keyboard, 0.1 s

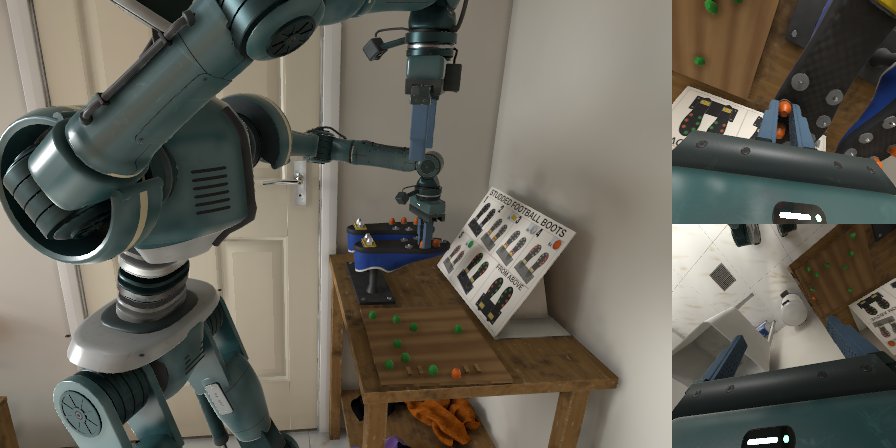R 128 96 655, 0 100 0, 28 0 96, 110. L 243 419 1109, 1 100 0, -29 1 96, 16. Base. Camera 583, 1 32 95, 100 -2 0

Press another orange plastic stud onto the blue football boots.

L> r1 x16
